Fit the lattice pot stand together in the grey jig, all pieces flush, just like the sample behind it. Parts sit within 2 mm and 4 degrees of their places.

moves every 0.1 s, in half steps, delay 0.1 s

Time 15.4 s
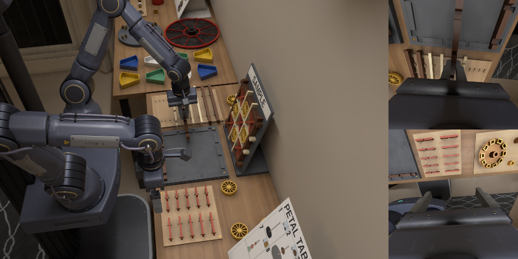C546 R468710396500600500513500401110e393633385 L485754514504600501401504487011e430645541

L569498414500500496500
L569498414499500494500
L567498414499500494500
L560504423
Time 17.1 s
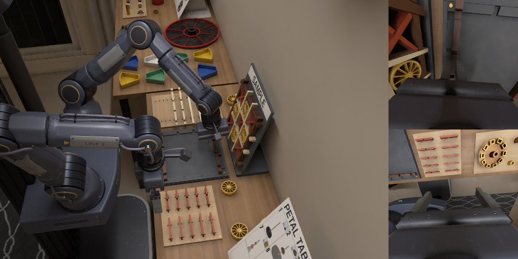C546 R468711396500600500513500401110e393633385 L512762481509600501401509487011e454661519

L494502501
L494504501
L496502500501500506500
L498504500499500510500
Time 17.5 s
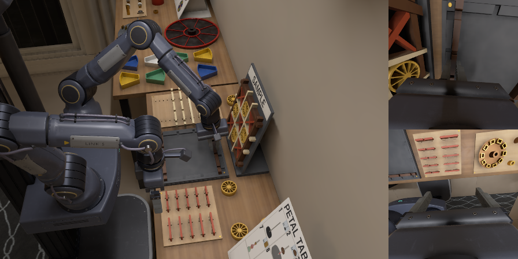C546 R468711396500600500513500401110e393633385 L512763481509600501401509487011e454661519

L498506500499500512500
L500504502499500510500
hold
L498502502500500502500
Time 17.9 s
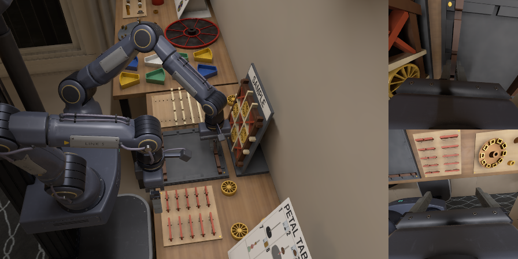C546 R468710396500600500513500401110e393633385 L512764481500600500401500487011e456664520

hold
hold
L498502502500500500513
hold
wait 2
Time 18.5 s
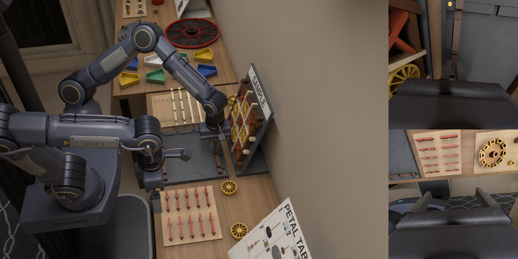C546 R468711396500600500513500401110e393633385 L512764481500600500401500487022e457665520

hold
hold
L500496500
L500478502
L496458504
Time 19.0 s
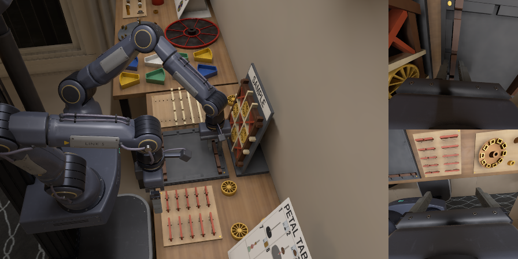C546 R468711396500600500513500401110e393633385 L512764481500600500401500487024e457665520

L486450519
L473454538
L459474562
L448494579
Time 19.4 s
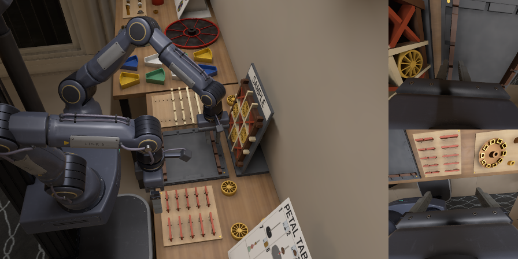C546 R468711396500600500513500401110e393633385 L509755485500600500401500487024e452659524

L443504585
L443502585
L443502585
L443504583
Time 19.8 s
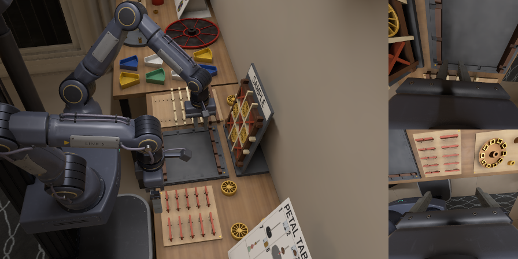C546 R468710396500600500513500401110e393633385 L498754503500600500401500487024e441651535

L441504585
L443504583
L443504585
L445504583
